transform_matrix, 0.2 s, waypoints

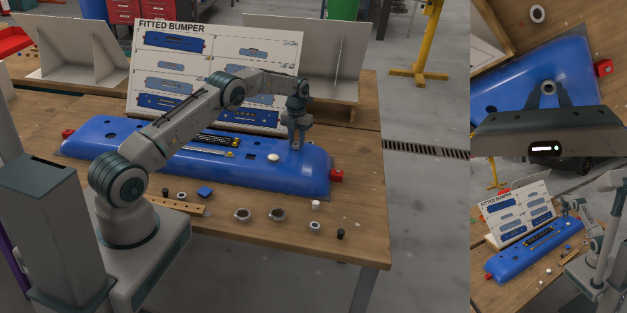R 715 -271 94, -2 -10 -100, -18 -98 10, 31. Base. Camera -502 -561 890, 75 33 -57, 41 -91 0
matrix: 0.983 -0.184 -0.016 0.715 -0.185 -0.978 -0.096 -0.271 0.002 0.097 -0.995 0.094; gripper: 0.031
base: 0.000 0.000 0.000

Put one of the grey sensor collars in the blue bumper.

matrix: 0.983 -0.184 -0.016 0.716 -0.185 -0.978 -0.096 -0.268 0.002 0.097 -0.995 0.091; gripper: 0.000
